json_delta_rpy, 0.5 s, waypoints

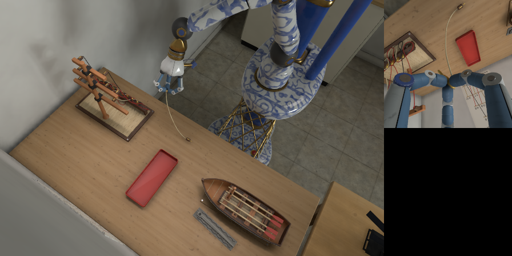R 471 -303 282, 43 1 -90, 78 49 38, 6, tips 0 -11 132, 10 5 132, -10 5 132. Base. Camera 964 77 1152, -42 -21 -88, -54 84 6

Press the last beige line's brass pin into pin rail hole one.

{"arm": {"position": {"x": -1.4, "y": -90.0, "z": -53.4}, "rotation": {"roll": 6.7, "pitch": -11.3, "yaw": -13.2}, "grip": 0.00, "thumb": {"thumb_x": 0.0, "thumb_y": 0.3, "thumb_z": 0.2}, "index": {"index_x": -7.5, "index_y": -1.5, "index_z": -4.5}, "middle": {"middle_x": 8.0, "middle_y": -2.0, "middle_z": -5.9}}}
